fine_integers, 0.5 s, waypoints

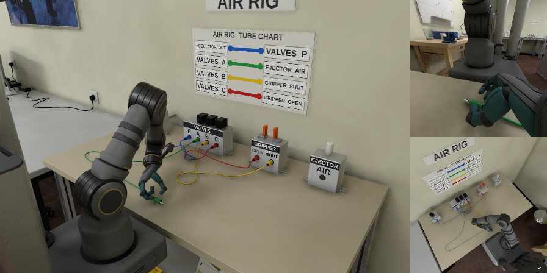R 278 45 19, -8 -68 -73, -99 11 1, 15, tips 14 20 91, 14 59 92, 5 37 62. Base. Camera -288 -627 602, 71 58 -40, 63 -78 -3
27786,4546,1860,16659,-18639,6493,1505,1420,2036,9075,1423,5905,9155,545,3698,6224,0,0,0

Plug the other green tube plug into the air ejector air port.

27744,4005,45,16676,-18650,6514,1564,1397,1966,8995,1424,5903,9159,544,3697,6214,1,-12,0
